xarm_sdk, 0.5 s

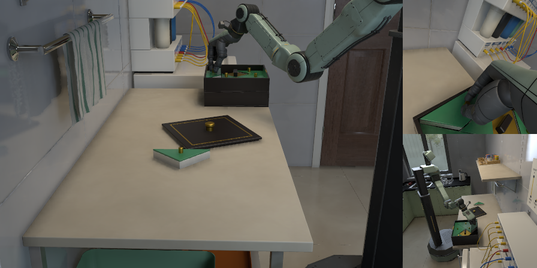R 200 -735 935, 21 -1 -98, 2 -100 2, 1, tips 20 41 148, 22 68 151, 8 54 76, -13 52 67. Base. Camera 1129 875 1332, -45 -83 -34, -88 48 0
arm.set_servo_cartesian([199.5, -735.3, 934.8, 179.0, -12.3, 1.2])
arm.set_gripper_position(7)
arm.move_thumb(20.1, 40.7, 148.5)
arm.move_index(22.0, 67.5, 150.5)
arm.move_middle(8.4, 53.9, 75.8)
arm.move_ring(-13.4, 52.0, 67.5)
base.move(0.0, 0.0, 0.0)

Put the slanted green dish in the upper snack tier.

arm.set_servo_cartesian([199.4, -734.8, 931.4, 178.9, -12.4, 1.3])
arm.set_gripper_position(0)
arm.move_thumb(20.9, 49.7, 145.8)
arm.move_index(23.3, 58.5, 147.6)
arm.move_middle(8.3, 53.1, 76.2)
arm.move_ring(-13.4, 52.1, 67.5)
